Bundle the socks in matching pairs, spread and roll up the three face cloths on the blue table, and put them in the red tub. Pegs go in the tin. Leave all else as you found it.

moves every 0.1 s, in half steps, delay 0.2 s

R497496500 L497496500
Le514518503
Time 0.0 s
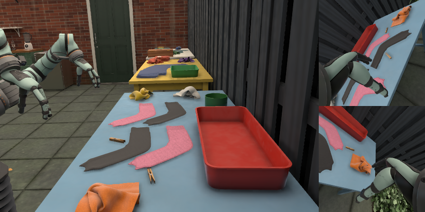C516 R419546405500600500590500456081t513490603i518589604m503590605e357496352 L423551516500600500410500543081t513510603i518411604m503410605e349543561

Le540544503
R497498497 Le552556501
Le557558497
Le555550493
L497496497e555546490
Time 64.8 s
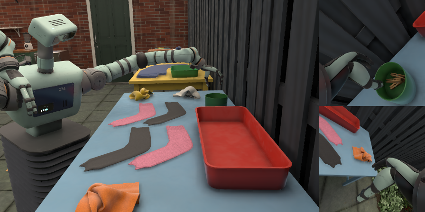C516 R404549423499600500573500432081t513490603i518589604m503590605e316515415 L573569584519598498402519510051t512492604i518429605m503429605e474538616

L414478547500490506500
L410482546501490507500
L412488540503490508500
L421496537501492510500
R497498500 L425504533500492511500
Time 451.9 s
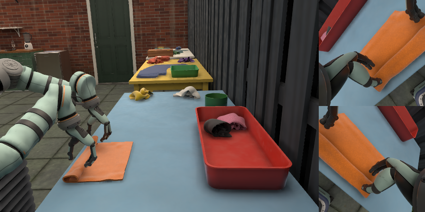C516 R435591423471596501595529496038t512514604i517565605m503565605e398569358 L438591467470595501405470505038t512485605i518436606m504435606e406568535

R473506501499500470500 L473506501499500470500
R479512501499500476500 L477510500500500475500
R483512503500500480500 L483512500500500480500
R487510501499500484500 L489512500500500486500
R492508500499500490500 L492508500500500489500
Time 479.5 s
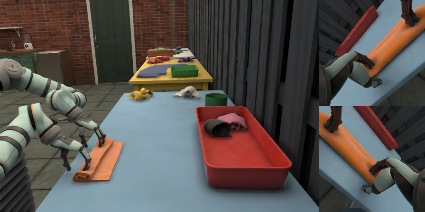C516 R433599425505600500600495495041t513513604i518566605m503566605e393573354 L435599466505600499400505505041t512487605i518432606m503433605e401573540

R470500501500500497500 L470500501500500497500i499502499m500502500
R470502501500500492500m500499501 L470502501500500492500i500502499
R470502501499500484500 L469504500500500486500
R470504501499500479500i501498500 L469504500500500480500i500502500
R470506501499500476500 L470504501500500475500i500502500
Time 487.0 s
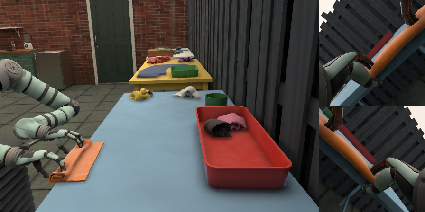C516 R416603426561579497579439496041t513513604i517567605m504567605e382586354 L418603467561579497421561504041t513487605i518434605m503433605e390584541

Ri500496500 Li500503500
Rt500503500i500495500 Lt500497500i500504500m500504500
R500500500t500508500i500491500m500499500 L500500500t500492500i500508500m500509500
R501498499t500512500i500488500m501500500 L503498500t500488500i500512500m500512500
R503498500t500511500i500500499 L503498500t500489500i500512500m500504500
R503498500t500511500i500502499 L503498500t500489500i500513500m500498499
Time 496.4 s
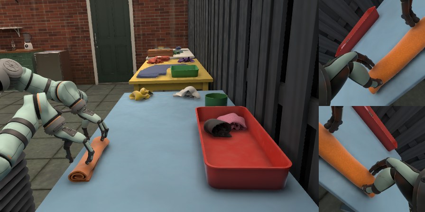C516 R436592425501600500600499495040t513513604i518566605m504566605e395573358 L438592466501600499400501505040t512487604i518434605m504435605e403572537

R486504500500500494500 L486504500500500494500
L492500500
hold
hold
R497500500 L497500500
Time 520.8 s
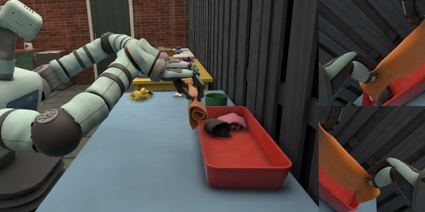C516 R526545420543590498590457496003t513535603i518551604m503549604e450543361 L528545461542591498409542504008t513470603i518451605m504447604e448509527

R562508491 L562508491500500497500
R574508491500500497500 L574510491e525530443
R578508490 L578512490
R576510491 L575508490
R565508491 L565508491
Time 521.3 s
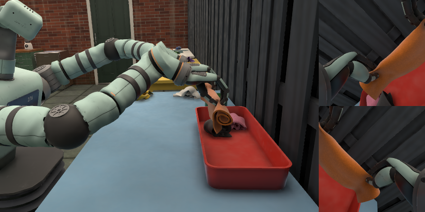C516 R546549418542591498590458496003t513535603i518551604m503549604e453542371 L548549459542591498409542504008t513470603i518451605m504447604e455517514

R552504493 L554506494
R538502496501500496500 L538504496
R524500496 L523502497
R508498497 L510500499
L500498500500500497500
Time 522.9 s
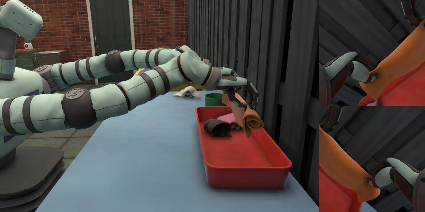C516 R561551416544590498590456496003t513535603i518551604m503549604e455538385 L563551457544590498410544504008t513470603i518451605m504447604e458526498

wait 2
L493498501
hold
R494500500 L493500501
R497518500499500501500e507532513 L496518499501502501500e511544500
R499540501500500503500e517572511 L497540500500502503500e524586510
R501554501e521596507 L503554503e531608517
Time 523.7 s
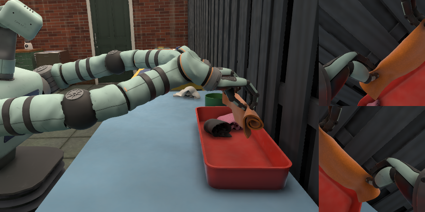C516 R561551416544590498590456496003t513535603i518551604m503549604e455539385 L562552457544590498410544504008t513470603i518451605m504447604e458526498

R500542500e521594507 L503542503e528606514
R494522497e520584511 L494522503e525598508
R487494499499502496500e511554520 L486494503501498496500e514574494
R486484500e503520520 L486482503e504538484
Re499498513 L490484501500500497500e497508486
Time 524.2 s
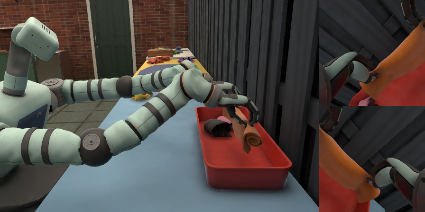C516 R561564416542591499590458496003t513535603i518551604m503549604e460562386 L563564457542591497410542505008t513470603i518451605m504447604e465552503

hold
R500502500 L497502500
hold
hold
hold
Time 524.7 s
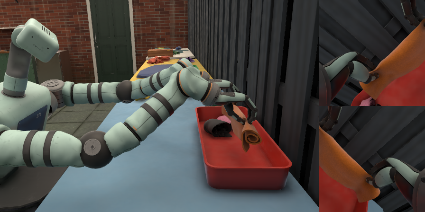C516 R560562416544590498590456496003t513535603i518551604m503549604e460565388 L562562457544590498410544504008t513470603i518451605m504447604e466557502

hold
hold
hold
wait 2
R494496500
hold
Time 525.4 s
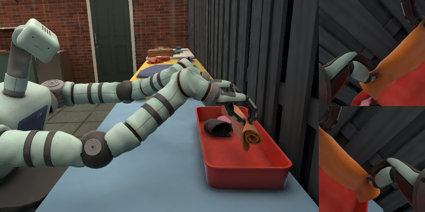C516 R560562416544590498590456496003t513535603i518551604m503549604e460565388 L562562457544590498410544504008t513470603i518451605m504447604e466557502

hold
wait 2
R500500500 L500500500
R504504501 L504504501
R508508503500500497500 L508508503500500497500
R511512503 L513512504
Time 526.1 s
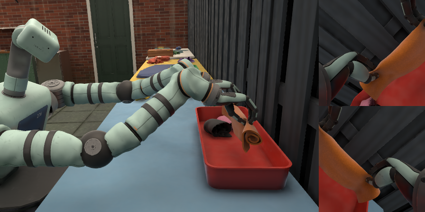C516 R561562416544590498590456496003t513535603i518551604m503549604e460565388 L563562457544590498410544504008t513470603i518451605m504447604e466557502

R516518504501498496500 L516518504500500497500
R518522504500498494500 L516522504500500494500
R517526503500500494500 L516524504500500494500
R513526504500500494500 L514526506500500494500
R508526503 L508526503500500494500
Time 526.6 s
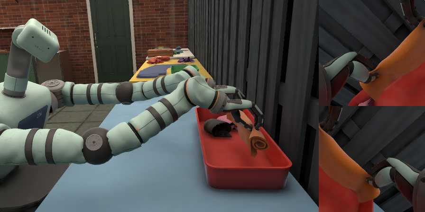C516 R566568417547588498588453496003t513535603i518551604m503549604e460564390 L568568458547588497412547504008t513470603i518451605m504447604e465558500

R506526500499500496500 L504526501
R501526499 L501528501500500497500i499509497
R499530499 L501530501
R497534500501500499500 L500532500
R497532500 L497534500
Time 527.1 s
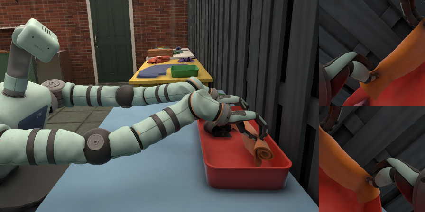C516 R570576417550587498587450496002t513535603i518551604m503549604e460565392 L572576458550587498413550504008t513470603i517451605m504447604e465561498

R497532500 L496534501
R496532499 L494530503
R493528499500500503500 L493526501
R489522500 L489524500500498503500
R477518500501500507500 L477520500500500508500
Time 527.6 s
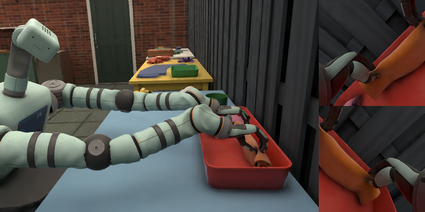C516 R571587417549587498587451496002t513535603i518551604m503549604e459570393 L573587458550587498413550504008t513470603i517451605m504447604e465566496

R467516499500500511500 L467516502500500511500
R467518502500500511500 L467518504501500513500
R473520501501500513500 L472520503501500513500
R477518500500500514500 L479518501500500514500
R482514501500500514500 L483514500500500514500m500502500
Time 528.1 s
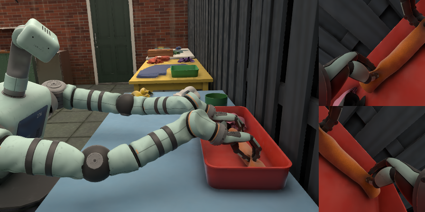C516 R565593418542591498591458496002t513535603i518551604m503549604e458576390 L567593459542591498409542504008t513470604i517451605m504447604e464570500

R486510500500500511500 L486510500500500511500
R489506500500500508500 L487506501500500508500t501490497
R492502500
L496500501i500509497
L497500500501500501500
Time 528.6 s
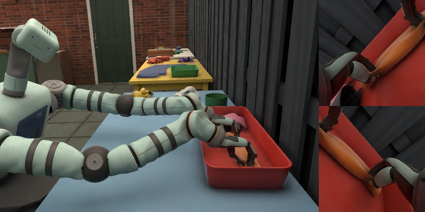C516 R562597418533594498594467496002t513535603i518551604m503549604e458577391 L564597459533594498406533504008t513471604i517452605m504448604e464571500

hold
hold
R499498499 L497496500t501489496
R501498499 L501496501499500499500
R504498499501500499500 L506498500
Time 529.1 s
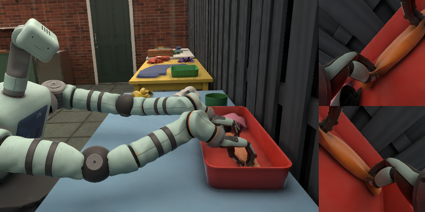C516 R562597418533595498594467496002t513535603i518550604m503549604e458576391 L564597459532595499405532504008t513471604i518452605m504448604e464571500

R507498499500500497500 L508498500500500497500
R510498499500500497500 L508498500500500494500
R510498499500500497500 L507498501
R504498499500500497500 L504498501
R500496497500500497500 L503498500499502499500
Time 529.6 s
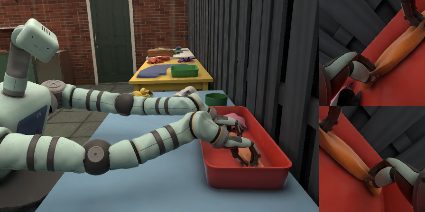C516 R565597418534594499594466495002t513535603i518550604m503549604e459573393 L567597459535594498406535504008t513470604i518452605m504448604e464569497

R497498497
hold
R494498500
hold
hold
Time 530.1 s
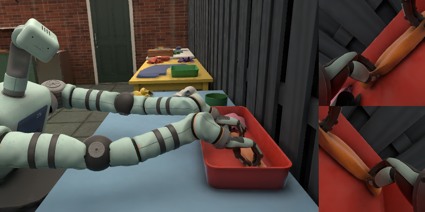C516 R567597417536593499593464495002t513535603i518550604m503549604e459571394 L568597458536593497407536505008t513470604i518452605m504448604e464568495

R492496500 L493496501
R490494499t500503499i500497500m500500501 L490496501501498501500t500493498i500505498
R490494499500500503500t500492501i500504501m500506501 L490496501t500503500i500496500m500496501
R489494500t499491501i500503501m500504501 L490494501t500504501i500495500m500499501
R489494500t499485502i500509501m500510501 L489494503t500510500i500489500m500493500
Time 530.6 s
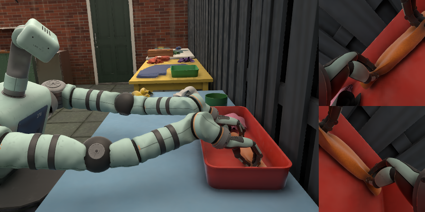C516 R566597417535594499593465495003t513534603i518551605m503550605e459571394 L568597458535594498406535504009t513471604i518452605m504448605e464568495

R489496500t500494501i500504501m500504501 L490496501500500503500t500505500i500494500m500498500
R489496500500500503500t500492500i500508500m500507500 L490498501t500508500i500491500m500493500
R489496497t500493500i500507500m500507500 L489496500501500501500t500507500i500493500m500493500
R490496499t500493500m500506500 L490496501501500501500m500494500
R490496499 L490496501t500503500i500498500
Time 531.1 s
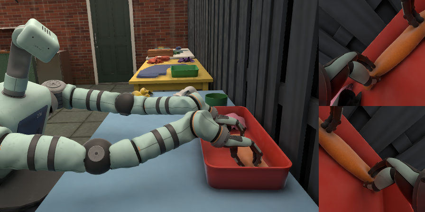C516 R565596418533594499594467496026t513521605i518560606m503559605e459572393 L567596459534594499406534504028t513481604i518440605m503441605e464568496

hold
hold
hold
R490490501 L489490500499500501500
R484480501500500503500 L484480499
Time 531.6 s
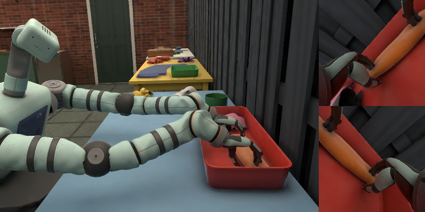C516 R564596418533594498594467495036t513515605i518564606m503564606e458574392 L566596459533594499406533504036t513485604i518437605m503436605e464569497

R482470501 L483470500
R484462501500500500500 L484460501e503484508
R487450501 L486450500e503476506
R487440501500500497500 L487440501e503474500
R489436500 L487436501499502499500e503474497
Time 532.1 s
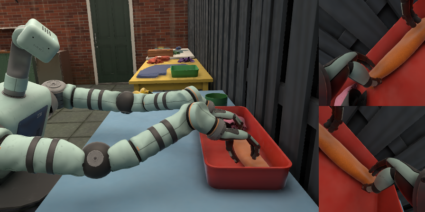C516 R562590418532595498595468495036t513515605i518564606m503564606e459574391 L564589459533594499406533504036t513485604i518437605m503436605e465568500

R487436499 L487436501e501472496
R483436500 L483436503501500499500
R480440500 L479440501
R480446500 L480448500
R480458500 L482458501
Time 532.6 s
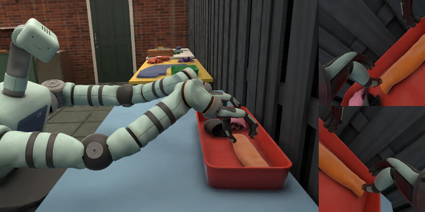C516 R559573418533594499594467495036t513515605i518564606m503564606e459568391 L561573459534594498406534505036t513485604i518437605m503436605e465561502

R483468500e501486496 L484466501
R487476501 L487476499
R492486500 L490486499
hold
hold
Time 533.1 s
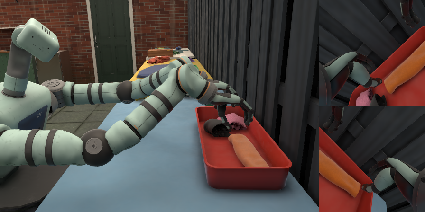C516 R556564418533594498594467495036t513515605i518564606m503564606e460565390 L558564459534594498406534505036t513485604i518437605m503436605e466557504

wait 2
R497496500 L497498500
L499498499
hold
L497496500
hold
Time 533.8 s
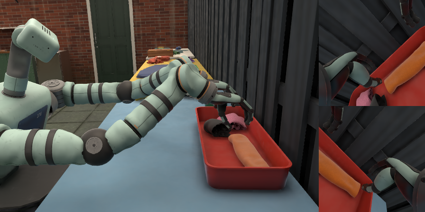C516 R556564418533594498594467495036t513515605i518564606m503564606e460565390 L558564459534594498406534505036t513485604i518437605m503436605e466557503

hold
R494488500 L494490500
R494470500500500497500e492472514 L493472501499500499500e491484483
R492452500e482448521 L490452501e480462472
R487442501e477426523 L489440500500500497500e476442465
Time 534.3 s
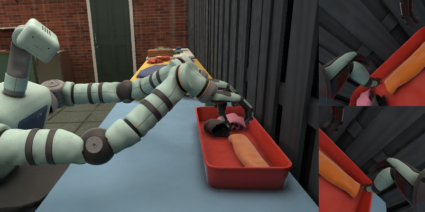C516 R556562418533594498594467495036t513515605i518564606m503564606e460564390 L558563459534594498406534505036t513485604i518437605m503436605e466557503

R489440500e477418523 L489440500e474436460
R496450499e479416521 L494450500e476434462
R500462500e479418518 L500462500e476432465
R500468500e479420516 L500468500e474432466
R497464500e477412520 L497466500e473424462
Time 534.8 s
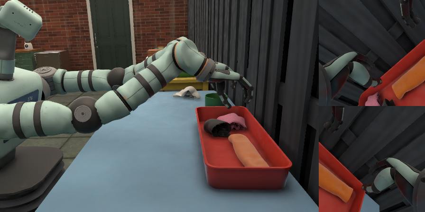C516 R555547418534594498594466495036t513515605i518564606m503564606e454546396 L557547459535594498406535505036t513485604i518437605m503436605e460542496

R492458500e475400523 L493458501e470412459
R486452500500500497500e475404520 L486452500e472414466
R484462499e480428514 L484464501500500497500e477436477
hold
hold
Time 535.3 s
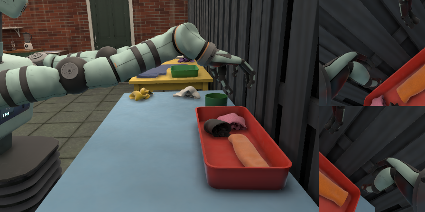C516 R555536419535594498593465495036t513515605i518564606m503564606e448522401 L557537459535594498407535505036t513485604i518437605m503436605e452521487

R497502497
hold
hold
R487488499
R489480494503502497500e497502494
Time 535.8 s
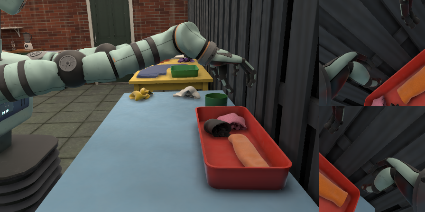C516 R556537418535594498594465495036t513515605i518564606m503564606e447518402 L558537459535594498407535505036t513485604i518437605m503436605e451518486

R490464484508504494500e506514480
R493448473516504493500e504508470
R489428469520504489500e506506458
R479416470521504487500e506508446
R466414475523500489500e503506441
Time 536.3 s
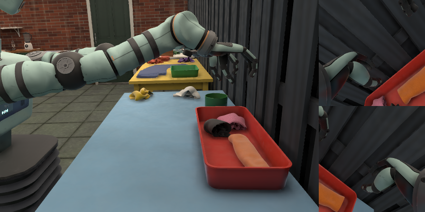C516 R555525414541591507591460488036t513515605i518564606m503564606e448519395 L557536459535593498407536505036t513485604i518437605m503436605e451518486

R450420485521496493500e498506434
R434438499517490497500e496506425
R418468514511484503500e491510418
R401500526503480511500e487510419
R386540530494478523500i500499500e480512421
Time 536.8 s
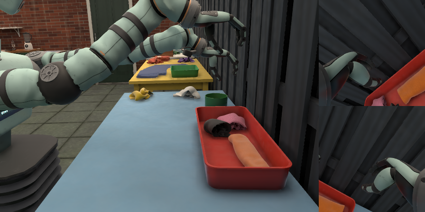C516 R543508412546586523589457486036t513515605i518564606m503564606e448522379 L557536459536593498407536505036t513485604i518437605m503436605e451518486

R376574529489478531500e476510422
R369598519483480537500e473508428
R366614505477482542500e470508434
R366616493476484544500e470504445
R373610483475486542500e472504452
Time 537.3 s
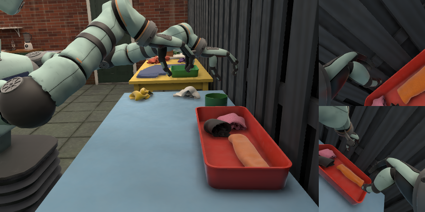C516 R510527418520596520597478505036t513515605i518563606m503564606e442526356 L557536459536593498407536505036t513485604i518437605m503436605e451519486

R385594476476490538500
R405572476482494533500
R432548480486496525500
R460526489490496516500
R484506499
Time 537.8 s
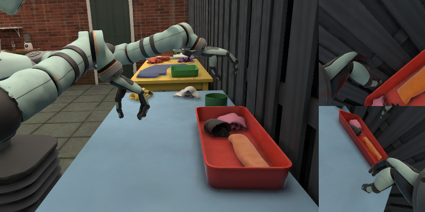C516 R479554412488599500598512515036t513515605i518563606m503564606e434526342 L557536458536593498407536505036t513485604i518437605m503436605e451518486

hold
hold
hold
hold
hold
hold
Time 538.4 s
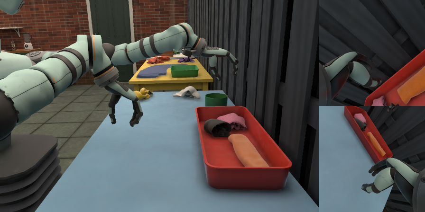C516 R475556411483598497597517516036t513515605i518563606m503564606e432526341 L557536458536593498407536505036t513485604i518437605m503436605e451518486

R499496504
hold
R499496501
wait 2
L492496503
L492488506497500500500
L489474509492498497500
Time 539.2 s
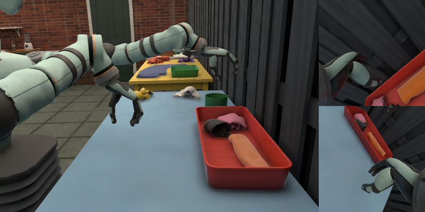C516 R476556411483598497597517516036t513515605i518563606m503564606e433526341 L557536458536593498407536505036t513485604i518437605m503436605e451518486

L486458511487498496500
L484448513483500497500e506498534
L475440511480502497500e509496548
L460440509479504499500e507508561
L443450503480508503500e506512565
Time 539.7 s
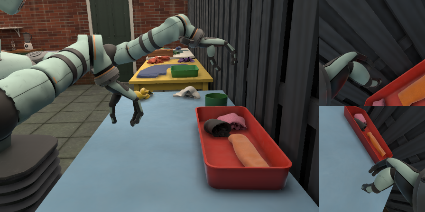C516 R476556411483598497597517516036t513515605i518563606m503564606e433526341 L556526460538592488408538500036t513485604i518437605m503436605e453519492

L429468497486512509500e500508571
L412490495493516513500e497510574
L394516493499516518500e492512579
L381544495506518525500e487512578
L373568503513518530500e483510574
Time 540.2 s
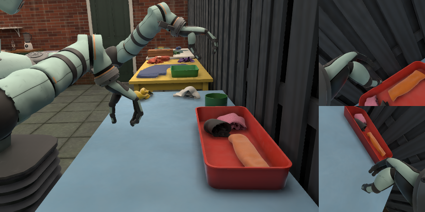C516 R476556411483598497597517516036t513515605i518563606m503564606e433526341 L534520458529592474405531506036t513485604i518437605m503436605e453524517

L367582512520516534500e479508569
L366590522524514535500e478506562
L371590530526512534500
L383582536524510532500
L398570537523508528500
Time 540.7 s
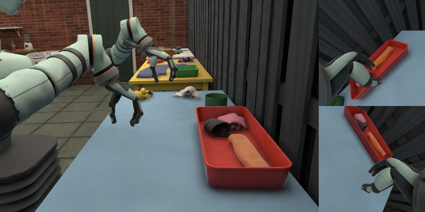C516 R476556411483598497597517516036t513515605i518563606m503564606e433526341 L501541462503599487402506520036t513485604i518437605m503436605e448526534

L418552531520506523500e485504527
L445532521513504516500
L470514510507502510500
L489504503
L497498500
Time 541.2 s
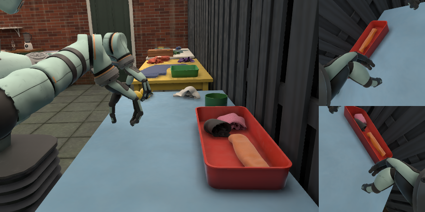C516 R476556411483598497597517516036t513515605i518563606m503564606e433526341 L479556471485599504404484525036t513485604i518437605m503436605e442527544

hold
hold
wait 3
L500496500
hold
hold
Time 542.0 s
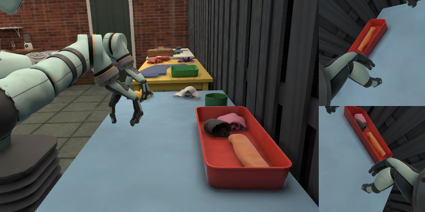C516 R476556411483598497597517516036t513515605i518563606m503564606e433526341 L478556471483598505405483525036t513485604i518437605m503436605e442526545

hold
B500502500
B499507500
L497498503 B498513500
B498518499
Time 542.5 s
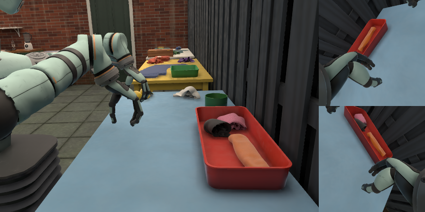C516 R476556411483598497597517516036t513515605i518563606m503564606e433526341 L478556471483598505405483525036t513485604i518437605m503436605e442526545

B497524499
B496529500
B496534500
B496540499
B495545499
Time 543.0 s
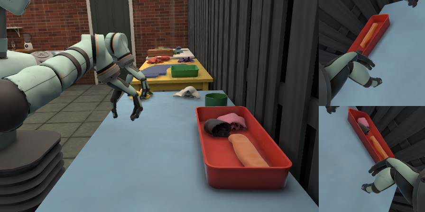C516 R474556424483598497597517516036t513515605i518563606m503564606e432526352 L477556484483598505405483525036t513485604i518437605m503436605e441526556

B494548499
B494552499
B493557499
B492560499
B492563499
